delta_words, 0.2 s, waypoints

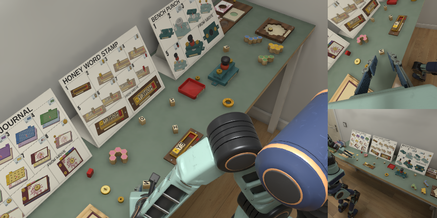R -44 1076 677, -2 68 74, 100 1 2, 40. Base. Camera 1175, 1 72 69, 100 -1 0

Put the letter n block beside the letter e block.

R left 2 down 7 away 8 tipaway 0 B500500500
